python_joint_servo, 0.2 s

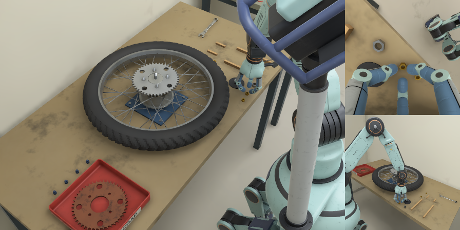R joints 33 21 125 13 26 -154, 303 -217 36, 1 0 -100, -33 94 -1, 19, tips 0 -18 147, 15 9 146, -15 9 147. Torso joints 194. Base. Camera -168 777 1083, 44 -49 -75, -76 -66 -1
arm.servo_j([0.575, 0.369, 2.175, 0.231, 0.446, -2.687])
arm.gripper.move(0.019)
arm.move_thumb(0.000, -0.018, 0.147)
arm.move_index(0.015, 0.009, 0.146)
arm.move_middle(-0.015, 0.009, 0.147)
torso.move(0.194)
base.move(0.000, 0.000, 0.000)

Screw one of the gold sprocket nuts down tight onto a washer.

arm.servo_j([0.571, 0.400, 2.180, 0.248, 0.411, -2.717])
arm.gripper.move(0.020)
arm.move_thumb(0.000, -0.018, 0.146)
arm.move_index(0.015, 0.009, 0.147)
arm.move_middle(-0.016, 0.009, 0.147)
